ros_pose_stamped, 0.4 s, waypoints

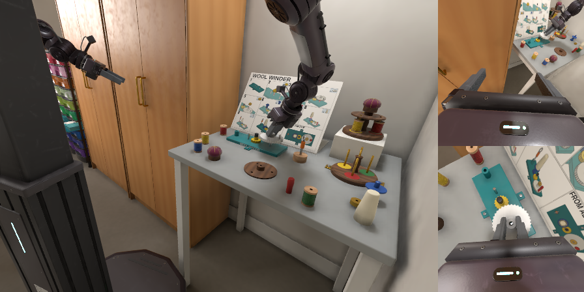R 462 -430 71, 35 38 -86, 74 -68 0, 20. L 372 194 227, 49 -72 -49, -80 -59 8, 110. Base. Camera -342 -481 347, 87 29 -40, 33 -94 5
right_pose: {position: {x: 0.4623, y: -0.4305, z: 0.0715}, orientation: {x: -0.882, y: -0.387, z: -0.244, w: 0.110}}
right_gripper: {position: 0.0197}
left_pose: {position: {x: 0.3725, y: 0.1937, z: 0.2266}, orientation: {x: 0.781, y: -0.371, z: 0.433, w: 0.256}}
left_gripper: {position: 0.1100}
base: {forward: 0.0000, left: 0.0000, turn_left: 0.000}

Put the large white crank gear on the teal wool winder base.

right_pose: {position: {x: 0.4621, y: -0.4298, z: 0.0470}, orientation: {x: -0.882, y: -0.387, z: -0.244, w: 0.110}}
right_gripper: {position: 0.0000}
left_pose: {position: {x: 0.3731, y: 0.1946, z: 0.2262}, orientation: {x: 0.780, y: -0.371, z: 0.434, w: 0.256}}
base: {forward: 0.0004, left: 0.0002, turn_left: 0.001}
